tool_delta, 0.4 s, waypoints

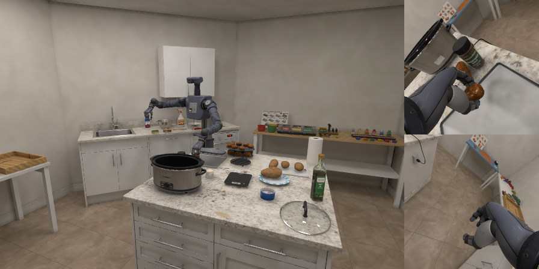R -593 427 2629, 0 100 1, -50 0 -87, 22, tips 15 21 124, 15 73 126, 7 43 74, -10 40 66, -21 39 59. L -52 643 1959, 0 100 0, 62 0 79, 33, tips 15 -22 124, 24 -70 126, 6 -70 125, -10 -41 57, -22 -42 52. Base. Camera 715, 0 22 97, 100 0 0

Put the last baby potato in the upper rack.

R500500500500500500501t500500500i500500500m500500500r500500500l500500499 L495508459498500499485t502482496i499509498m499508498r500500500l501501500 B500500500
